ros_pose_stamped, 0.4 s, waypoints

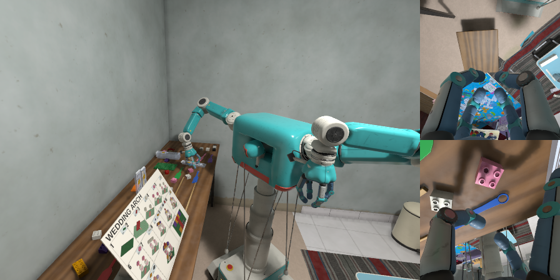R 235 -459 73, -25 24 -94, -89 33 32, 21, tips 0 -17 111, 92 0 112, 0 17 111, -96 0 108. L 285 413 360, 0 0 -100, -62 -78 0, 23, tips 0 18 123, 18 0 123, 0 -18 123, -18 0 123. Base. Camera 805 667 710, -49 -80 -33, -86 51 3
right_pose: {position: {x: 0.2351, y: -0.4585, z: 0.0725}, orientation: {x: 0.554, y: -0.813, z: -0.174, w: 0.035}}
right_gripper: {position: 0.0208}
right_thumb: {thumb_x: 0.0000, thumb_y: -0.0169, thumb_z: 0.1110}
right_index: {index_x: 0.0918, index_y: 0.0000, index_z: 0.1124}
right_middle: {middle_x: 0.0000, middle_y: 0.0173, middle_z: 0.1108}
right_ring: {ring_x: -0.0962, ring_y: 0.0000, ring_z: 0.1082}
left_pose: {position: {x: 0.2854, y: 0.4127, z: 0.3603}, orientation: {x: -0.945, y: 0.328, z: 0.000, w: 0.002}}
left_gripper: {position: 0.0232}
left_thumb: {thumb_x: 0.0000, thumb_y: 0.0184, thumb_z: 0.1229}
left_index: {index_x: 0.0181, index_y: 0.0000, index_z: 0.1234}
left_middle: {middle_x: 0.0000, middle_y: -0.0182, middle_z: 0.1232}
left_ring: {ring_x: -0.0182, ring_y: 0.0000, ring_z: 0.1232}
base: {forward: 0.0000, left: 0.0000, turn_left: 0.000}

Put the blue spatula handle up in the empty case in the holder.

right_pose: {position: {x: 0.2122, y: -0.4401, z: 0.0032}, orientation: {x: 0.432, y: -0.898, z: -0.086, w: 0.016}}
right_gripper: {position: 0.0179}
right_thumb: {thumb_x: 0.0000, thumb_y: -0.0159, thumb_z: 0.1116}
right_index: {index_x: 0.0959, index_y: 0.0000, index_z: 0.1083}
right_middle: {middle_x: 0.0000, middle_y: 0.0158, middle_z: 0.1114}
right_ring: {ring_x: -0.0957, ring_y: 0.0000, ring_z: 0.1088}
left_gripper: {position: 0.0230}
left_thumb: {thumb_x: 0.0000, thumb_y: 0.0186, thumb_z: 0.1230}
left_index: {index_x: 0.0178, index_y: 0.0000, index_z: 0.1236}
left_middle: {middle_x: 0.0000, middle_y: -0.0179, middle_z: 0.1234}
left_ring: {ring_x: -0.0179, ring_y: 0.0000, ring_z: 0.1234}
